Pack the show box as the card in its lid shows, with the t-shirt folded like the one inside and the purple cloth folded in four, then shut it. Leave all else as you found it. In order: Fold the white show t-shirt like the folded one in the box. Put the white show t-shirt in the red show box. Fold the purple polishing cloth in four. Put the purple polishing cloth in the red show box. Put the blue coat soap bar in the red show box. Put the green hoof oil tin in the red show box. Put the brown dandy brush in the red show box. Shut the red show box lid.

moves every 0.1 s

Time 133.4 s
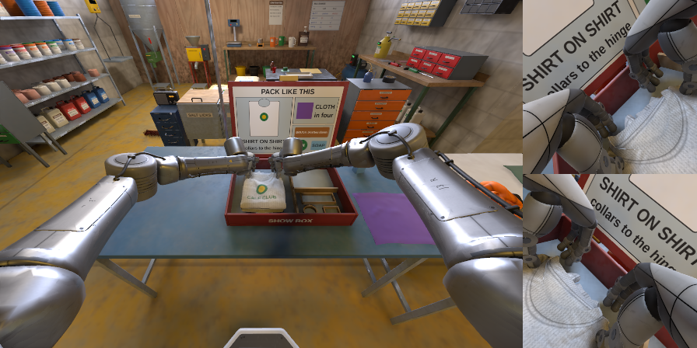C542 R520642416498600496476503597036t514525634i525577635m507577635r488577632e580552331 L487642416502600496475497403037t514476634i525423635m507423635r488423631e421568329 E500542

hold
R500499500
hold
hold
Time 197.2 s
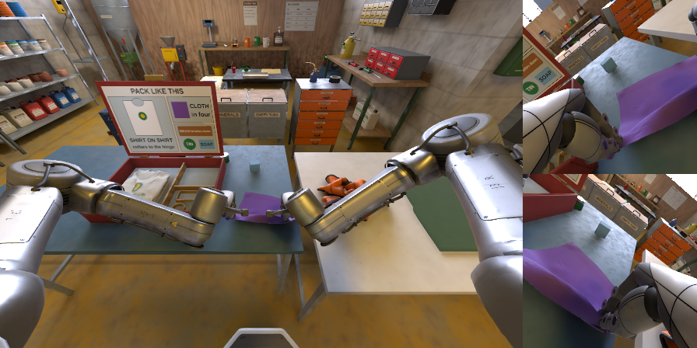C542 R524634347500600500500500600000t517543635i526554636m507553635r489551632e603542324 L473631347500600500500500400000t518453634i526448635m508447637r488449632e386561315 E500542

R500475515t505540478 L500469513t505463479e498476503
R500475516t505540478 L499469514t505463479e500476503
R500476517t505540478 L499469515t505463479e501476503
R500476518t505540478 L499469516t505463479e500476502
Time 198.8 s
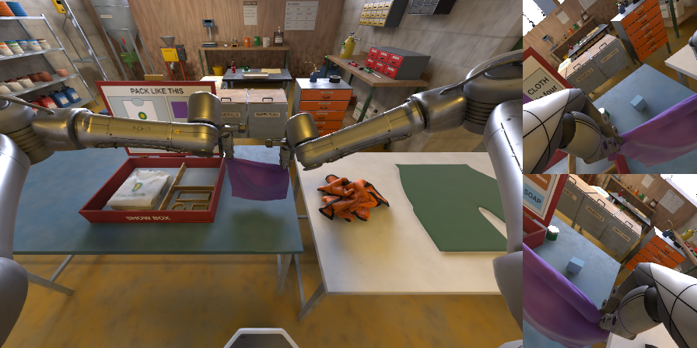C542 R523601383500600500500500600000t517543635i526554636m507553635r489551632e599517321 L472587381500600500499500400000t518453634i526447635m508447637r488449632e389531318 E500542

R501489527t505540478 L499484530t505464480
R501492526t505540478e486499506 L499487530t505464480
R501498527t505540478 L498494531t505464480
R501502527t505540478 L498499530t505464480
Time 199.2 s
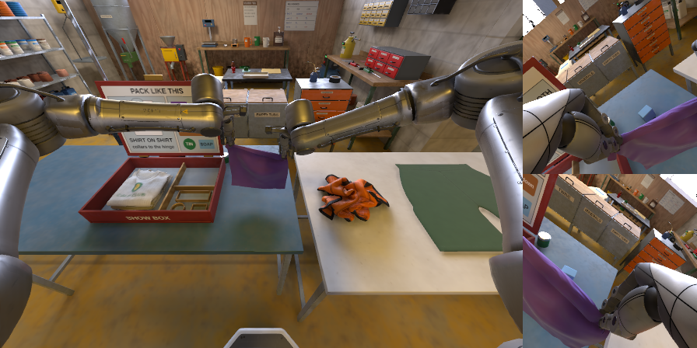C542 R523598395499600500500500600000t517543635i526554636m507553635r489551632e595515323 L472583394500600500499500400000t518453634i526447635m508447637r488449632e394528320 E500542

R502506522t505540478 L499504525t505464480
R502506515t505540478 L499505519t505464480
R502505507t505540478 L499503510t505464480
Rt505540478 Lt505464480
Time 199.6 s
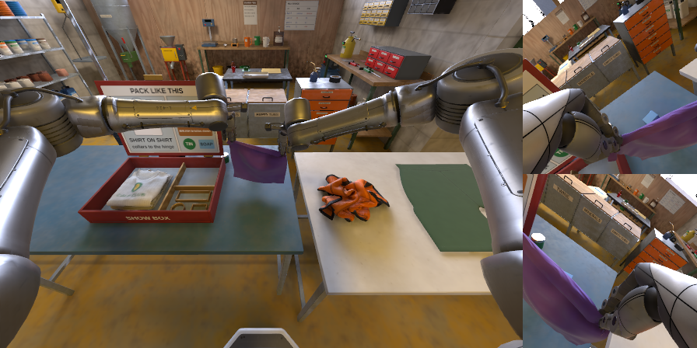C542 R523600402499600500500500600000t517543635i526554636m507553635r489551632e592518325 L472584402500600500499500400000t518453634i526447635m508447637r488449632e398530323 E500542

Rt505540478 Lt505464480
Rt505540478 L498500498t505464480
Rt505540478 Lt505464480
Rt505540478 Lt505464480
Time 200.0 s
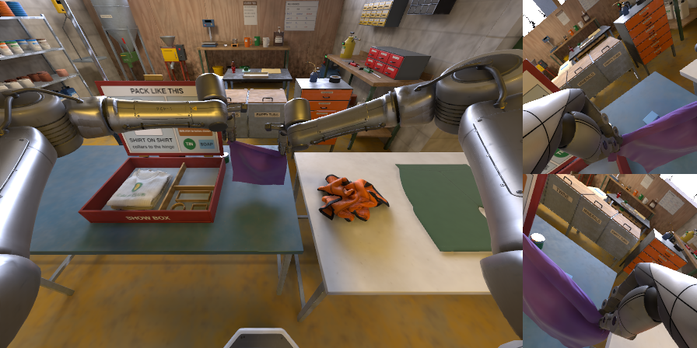C542 R523600403499600500501500600000t517543635i526554636m507553635r489551632e592519325 L472584403501600500499500400000t518453634i526447635m508447637r488449632e398530323 E500542

Rt505540478 Lt505464480
Rt505540478 Lt505464480
R501506497t505540478 L499506497t505464480
R501512497t505540478 L499514496t505464480
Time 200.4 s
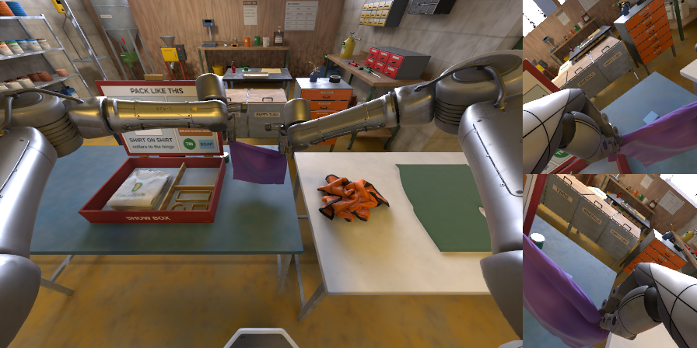C542 R523600403499600500501500600000t517543635i526554636m507553635r489551632e592519325 L472585403500600500499500400000t518453634i526447635m508447637r488449632e398531323 E500542

R502518495t505540478 L499521493t505464480
R502520493t505540478e498512503 L499524490t505464480e497511501
R501521489t505540478 L499525485t505464480
R501519486t505540478 L499523481t505464480
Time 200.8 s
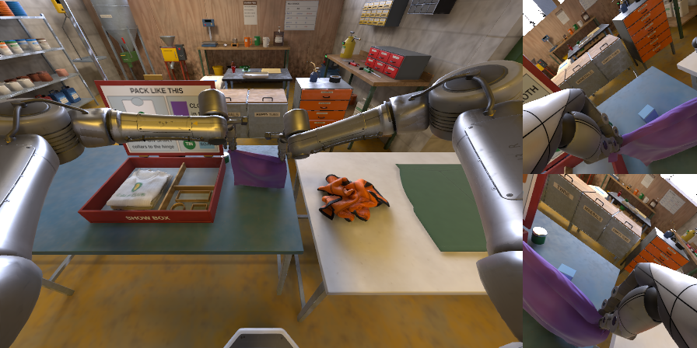C542 R523607401499600500501500600000t517543635i526554636m507553635r489551632e592523326 L472593400500600500499500400000t518453634i526447635m508447637r488449632e396535322 E500542

R501519484t505540478 L499523478t505464480
R501518482t505540478 L499523476t505464480
R501518482t505540478 L499522477t505464480
R501517482t505540478 L499522477t505464480
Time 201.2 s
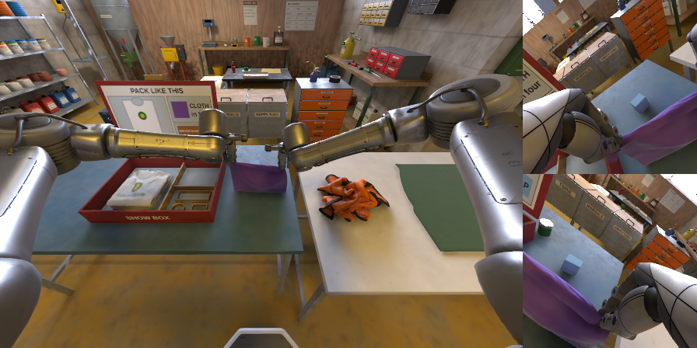C542 R524614395500600500501500600000t517543635i526554636m507553635r489551632e595528326 L471603391500600501500501400000t518453634i526447635m508447637r488449632e393541321 E500542

R501517483t505540478e502510501 L500521478t505464480
R501517483t505540478 L500521478t505464480
R500515482t505540478 L500520478t505464480
R501515482t505540478 L500520477t505464480e496512497
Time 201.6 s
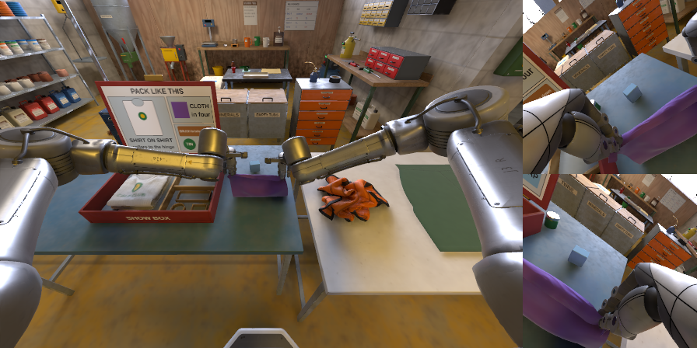C542 R524622388500600500501500600000t517543635i526554636m507553635r489551632e597532326 L471613382500600501500501400000t518453634i526447635m508447637r488449632e390547319 E500542

R501515482t505540478 L500520477t505464480e496510497
R501515482t505540478 L500519477t505464480e498512498
R500515482t505540478 L499519477t505464480
R500514483t505540478 L500519478t505464480
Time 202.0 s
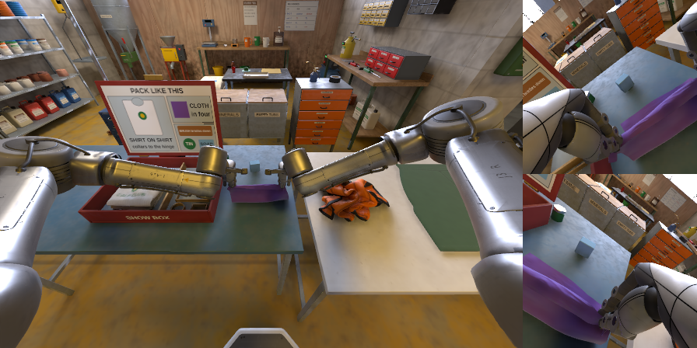C542 R523629381500600500501500600000t517543635i526554636m507553635r489551632e598537326 L471621373500600501500501400000t518453634i526447635m508447637r488449632e388551318 E500542

R500515482t505540478 L500520477t505464480
R501514482t505540478e502510500 L500519477t505464480
R501514481t505540478e501510500 L500519477t505464480
R500513481t505540478e501510501 L500519477t505464480
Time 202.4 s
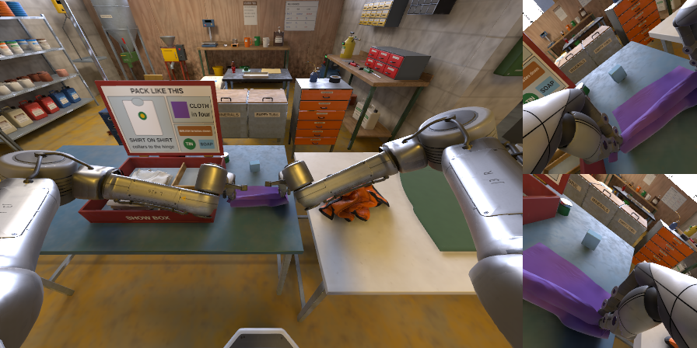C542 R524635373500600501501499600000t517543635i526554636m507553635r489551632e599541325 L471629364500600501500501400000t518453634i526447635m508447637r488449632e386558316 E500542

R500514481t505540478 L500519477t505464480
R501513482t505540478 L500518477t505464480
R501514482t505540478 L500519476t505464480
R500513482t505540478 L500518477t505464480
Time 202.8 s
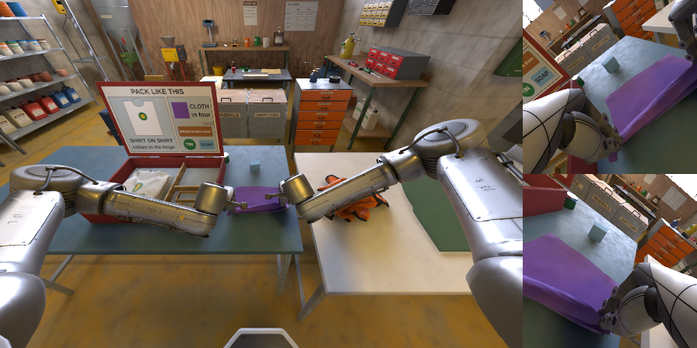C542 R524641366500600500500500600000t517543635i526554636m507553635r489551632e600547325 L471638354500600500500500400000t518452634i526447635m508447637r488449632e385566313 E500542

R500513481t505540478 L500518477t505464480e500515496
R500514481t505540478 L500518476t505464480e500514496
R501514482t505540478 L500518476t505464480
R501513482t505540478e498510500 L499518477t505464480
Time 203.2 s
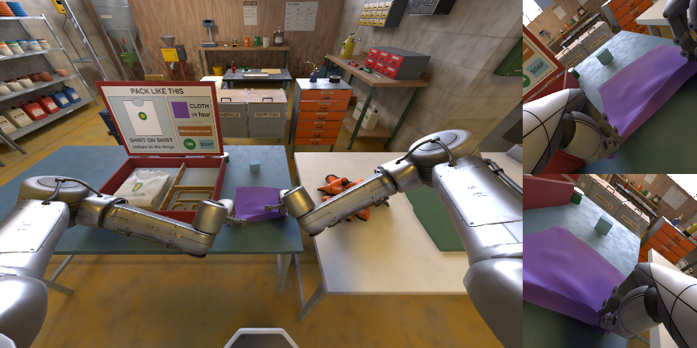C542 R523647359500600500500500600000t517543635i526554636m507553635r489551632e601553324 L471646345500600500500500400000t518452634i526447635m508447637r488449632e385572311 E500542

R501511485t505540478e498509500 L500515481t505464480
R500508489t505540478 L500511485t505464479
R501504494t505540478 L500506492t505465480
R501501497t505540478 Lt505465480
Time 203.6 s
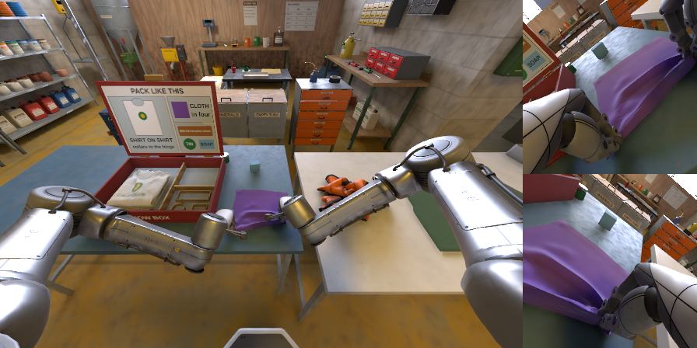C542 R523651354500600500500500600000t517543635i526554636m507553635r489551632e601556324 L471650339500600500500500400000t518452634i526447635m508447637r488449632e385577309 E500542

Rt505540478 L499499499t505465480
Rt505540478 Lt505465480
Rt505540478 Lt505465480
R501499497t505540478 L500500499t505465480
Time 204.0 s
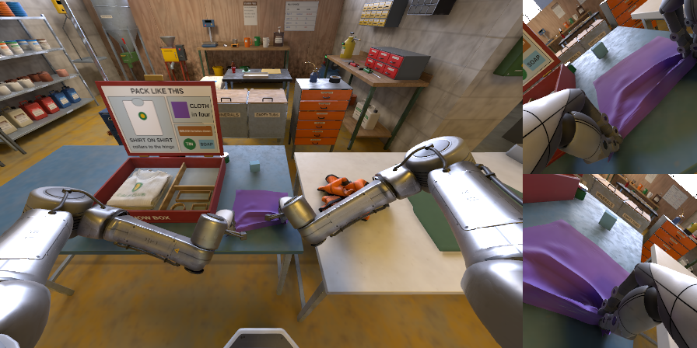C542 R523651354500600500500500600000t517543635i526554636m507553635r489551632e601556324 L471651339500600500500500400000t518452634i526447635m508447637r488449632e385577309 E500542

R502500494t505540478 Lt505465480
R502501492t505540478 L500500499t505465480
R502501490t505540478 L500500499t505465480
R502500488t505540478 Lt505465480
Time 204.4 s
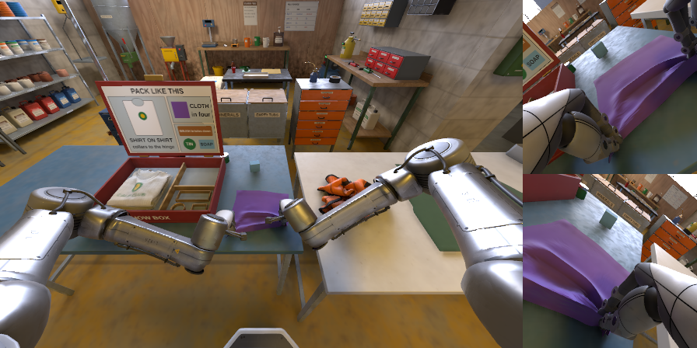C542 R524651351499600500501500600000t517543635i526554636m507553635r489551632e601557324 L471651338500600500500500400000t518452634i526447635m508447637r488449632e385578309 E500542

R502501488t505540478 L499501498t505465480
R501501490t505540478 Lt505465480
R501501492t505540478 Lt505465480
Rt505540478 L500499499t505465480
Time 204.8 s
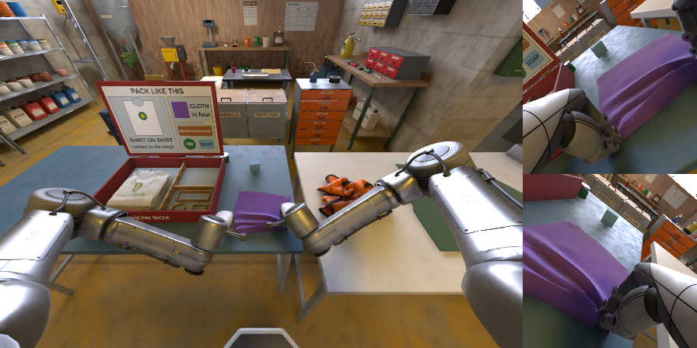C542 R524652347500600500500500600000t517543635i526554636m507553635r489551632e602559323 L471652338500600500500500400000t518452634i526447635m508447637r488449632e385578309 E500542

R501500498t505540478 Lt505465480
Rt505540478 Lt505465480
Rt505540478 Lt505465480
Rt505540479r500501500 Lt504465480
R501500498501500500500t503529486i496485493m499496496r500506501 L500500498501500500500t502476487i495513493m498506494r500494500
R501501497t499503497i500508501m500512500r500514501 L500500497t498501497i499496499m499489498r500486501
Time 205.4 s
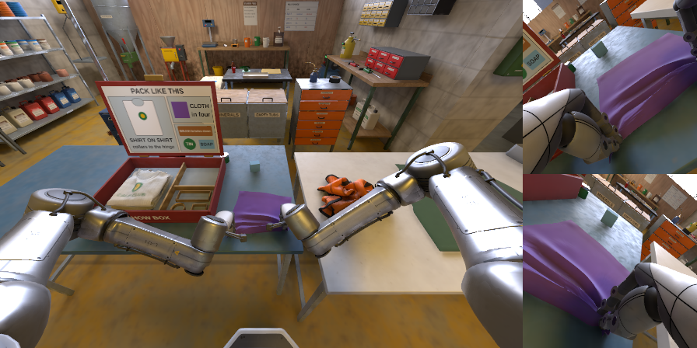C542 R524652346500600501501499600000t517544634i530553635m507555635r489555632e602559323 L471652338500600501500501400000t518452633i526445636m507445636r488446632e385578309 E500542

R500501496501500500500t497481500i497523500m500522500r500522500e499500501 L500500497501500500500t496523501i499479500m499479499r500477500
R500500496t496476500i495520500m500517500r500522499 L500500497t495527502i500476501m500481500r500478499
R500499496t496478501i497520499m499516500 L500500497i500480500m500484500r500485499
R500499496t499492499i499509499m500507500 L500499497t499509500i499492500
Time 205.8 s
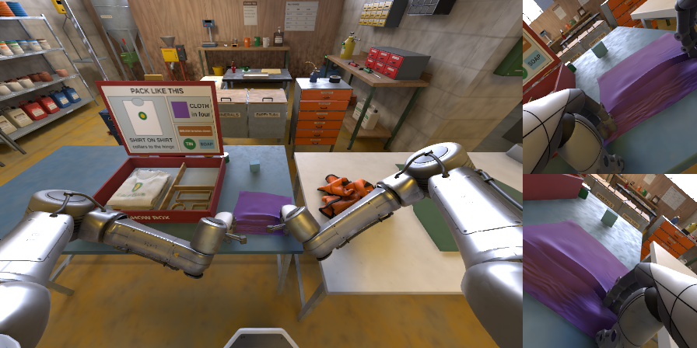C542 R524652345500600501501499600040t514522634i525578635m506578635r489578631e602559323 L471652337500600501500501400039t514477634i526422636m507423635r488421631e385579308 E500542

R500499496t500499500i500504500m500504500r500502500 L501499497m500496500
R500499496 L501499497i499500500
R500499496 L500499497
R500499496 L500499497
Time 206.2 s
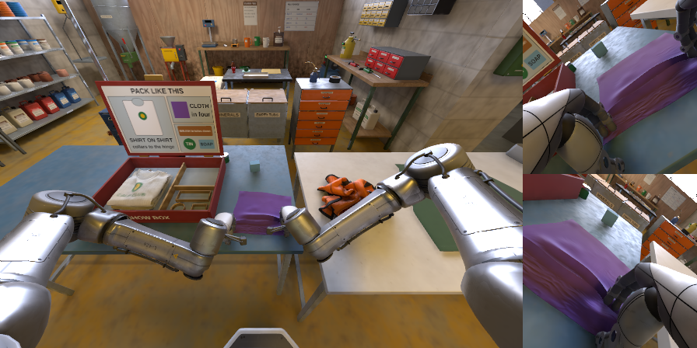C542 R524652344500600502501498600041t514522634i525580635m507579635r489579631e602560323 L471652336500600501500501400041t514478634i525421636m507421635r488420631e385579308 E500542

R500499496 L500500496
R500499497
R500499497 L500499497
R500500496 L500499497
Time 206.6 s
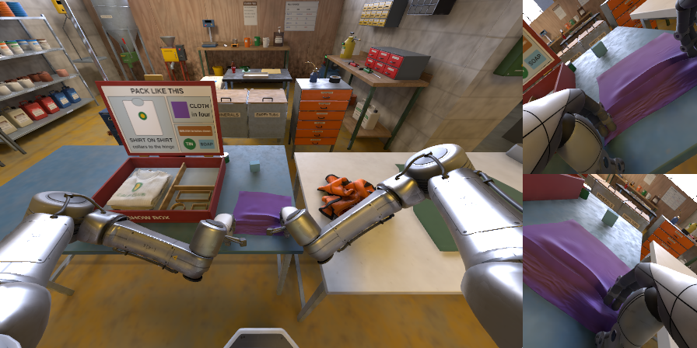C542 R524652343500600501500499600041t514522634i525580635m507579635r489579631e602560323 L471652335500600501500501400041t514478634i525421636m507421635r488420631e385580308 E500542

R500500496 L500499497
R500499496 L500499497
R500499496 L501499497
R500499496 L500500497
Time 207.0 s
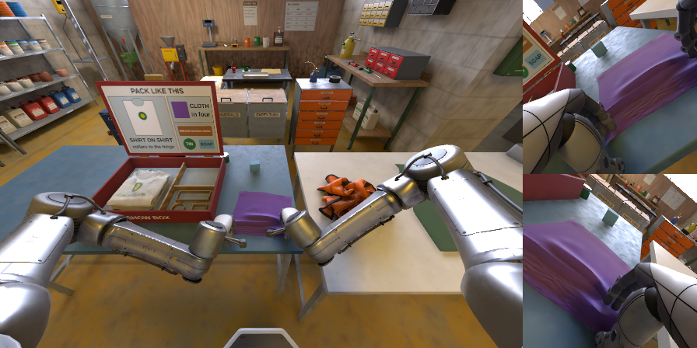C542 R524652342500600502501498600041t514522634i525580635m507579635r489579631e602560323 L471652334500600501500501400041t514478634i525421636m507421635r488420631e385580307 E500542

hold
L500499499
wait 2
R500494499 L500493499e501492504
R500488499 L500485499
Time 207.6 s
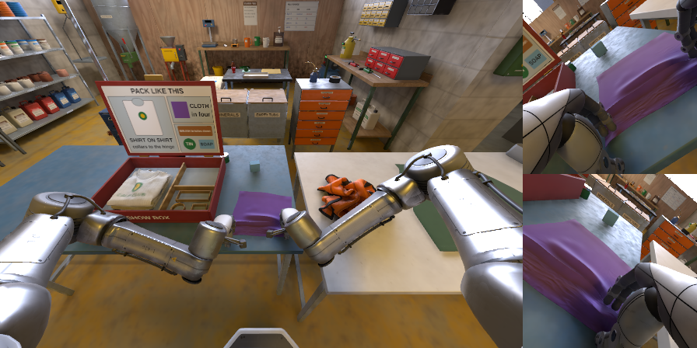C542 R524651341500600501501499600041t514522634i525580635m507579635r489579631e603560323 L471651334500600501500501400041t514478634i525421636m507421635r488420631e385579308 E500542

R501483499499500500500e500484502 L501478501499500501500
R501479500 L502475502
R499476501 L504473506499500500500
R499476502 L506473509
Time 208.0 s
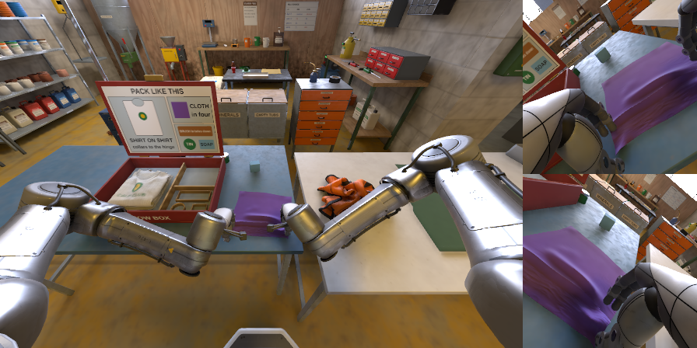C542 R524643342499600501501499600041t514522634i525580635m507579635r489579631e604554323 L472642335500600500500500400041t514478634i525421636m507421635r488420631e385573310 E500542

R499477503 L507476512
R499478506e500480501 L508479514e506482511
R498481508 L508484518
R498484510 L508488519
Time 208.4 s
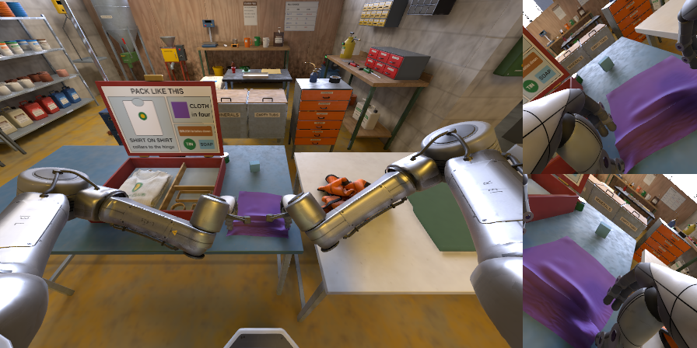C542 R524635344499600501500499600041t514522634i525580635m507579635r489579631e604546323 L474634341500600500500500400041t514478634i525421636m507421635r488420631e387567314 E500542

R499488510 L506492518
R499491509 L505495514
R499495505 L503497508
hold
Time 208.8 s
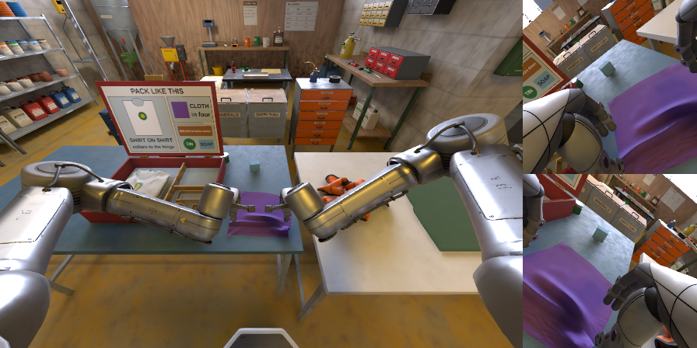C542 R523631348500600500501500600041t514522634i525580635m507579635r489579631e604543323 L477631348500600500500500400041t514478634i525421636m507421635r488420631e389565316 E500542

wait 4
R500500499
hold
hold
hold
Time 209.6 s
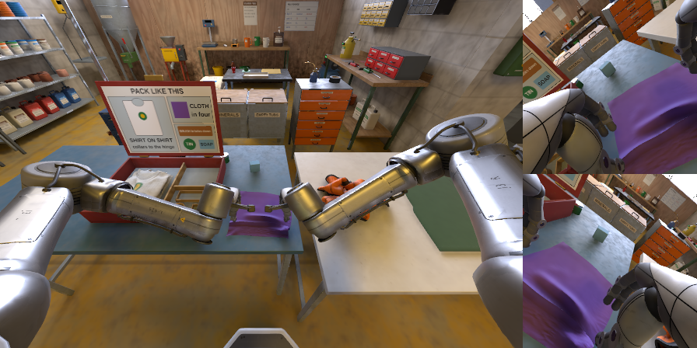C542 R523631348500600500501500600041t514522634i525580635m507579635r489579631e604543323 L477631348500600500500500400041t514478634i525421636m507421635r488420631e389565316 E500542

R502503503499501500500t500502500r500498500 L500501506500501500500t500499500i500501500r500502500
R503507508499503500500t501507499i500497500m500499500 L500504515500503500500t500493499i500504499m500502499
R503511513499504500500t500502500i500498500r500499500 L500508522500504500500t500499500i500502500m500501500r500501500e501495502
R503513515500505500500t500503500i500498500 L500510524499504500500t500496500i500502500m500501500r500501500
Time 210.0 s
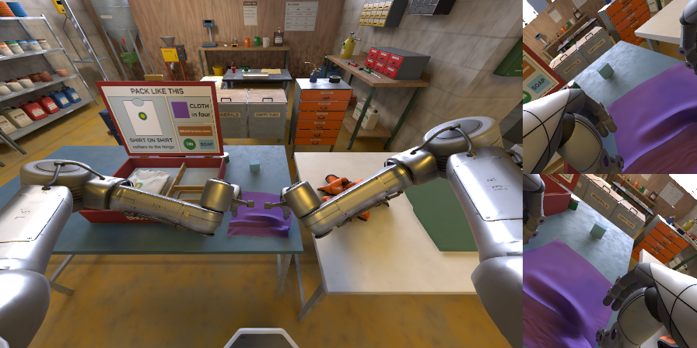C542 R524635352500600499505501600036t515526634i525577635m507579635r489578631e603544324 L477634355500600499496499400036t514475634i525424635m507422635r488422631e389564317 E500542

R503514514500505500500t500498500m500498500e494509503 L501512523499505500500t500490498i500506499m500503500
R503515511500505500500e493510503 L501513520500505500500t499500500i501500500m500500501
R502516507499505500500e493510503 L500515515500505500500i500498500m500501500
R502516504499505500500 L500516510500505500500t499506501i500496501
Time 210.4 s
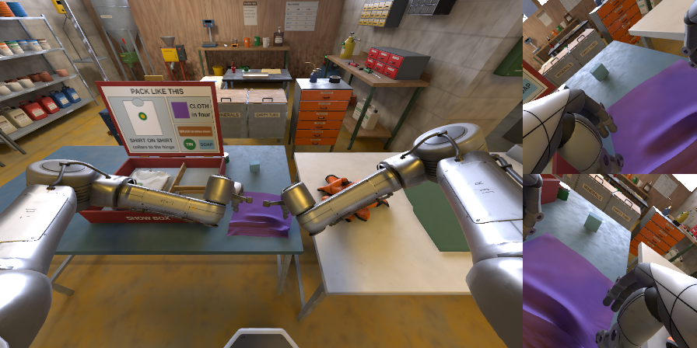C542 R525642356500600498512502599036t514525634i525577635m507577635r489578631e601548325 L477640363499600498489498401034t515474634i525424635m507423635r488423631e391564317 E500542

R501518501500504500500 L500518505500504499500
R500518501 L500518502
R500519499 L500521500500501500500t500501500
R500518499 L500522499m500499500
